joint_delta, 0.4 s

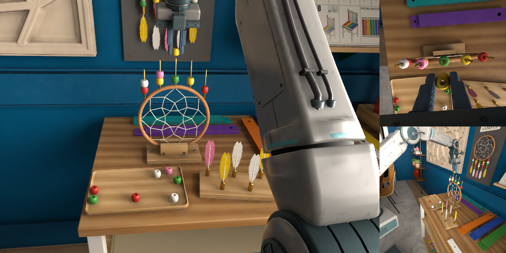R joints 21 40 7 59 -8 67 12, 702 -220 368, 22 -12 -97, -45 -90 1, 19. Torso joints 526. Base. Camera -22 242 590, 71 -52 -48, -56 -82 5

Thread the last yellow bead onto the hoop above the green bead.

R500539498436499522492490 B500500500
